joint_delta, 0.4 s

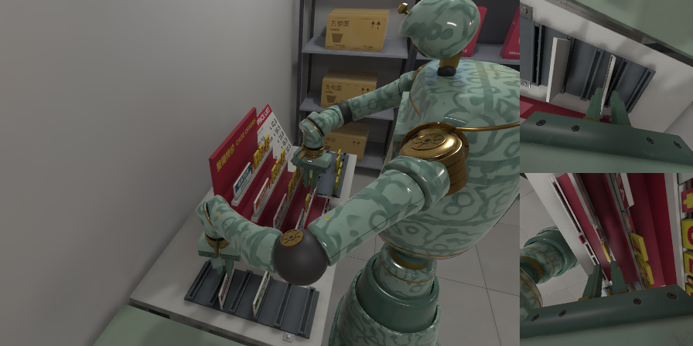R joints 62 11 -74 110 113 -137 -123, 347 5 175, 0 0 -100, 100 -9 0, 16. L joints 72 56 -87 87 103 -87 -20, 480 364 96, 0 0 -100, 98 21 0, 16. Torso joints 378. Base. Camera 138 834 824, 35 -74 -58, -91 -40 -3

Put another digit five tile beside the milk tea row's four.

R518596463580478577841500 L499499500499499501499500 T501 B500500500
